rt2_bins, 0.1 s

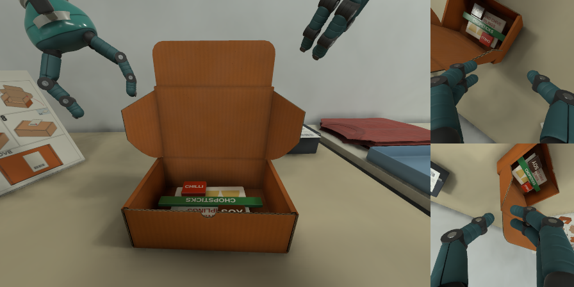R 502 -159 304, 28 40 -87, -79 61 3, 24, tips 0 -21 146, 12 20 147, -12 20 146. L 511 197 224, -8 -39 -92, -44 84 -32, 77, tips 0 48 145, 12 -46 147, -12 -46 146. Base. Head 0 24. Camera 199 0 274, 91 0 -41, 0 -100 0

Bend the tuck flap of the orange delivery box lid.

0 135 138 132 140 122 158 206 128 128 128 128 128 128 128 128 128 134 123 120 114 137 140 101 128 128 128 128 128 128 128 128 128 128 128 128 128 128
